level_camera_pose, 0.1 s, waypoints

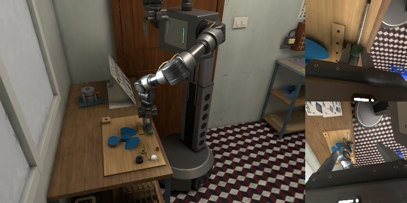R 15 308 1251, 1 100 1, 93 -1 36, 110. L -43 815 1077, 0 100 0, 98 0 22, 29. Base. Camera 842, -1 52 86, 100 2 0
R504577563501600501593499536110 L489704519500600500598500522029 B500500500

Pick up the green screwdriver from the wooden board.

R503578563501600500592499540070 L489702519500600500598500522016
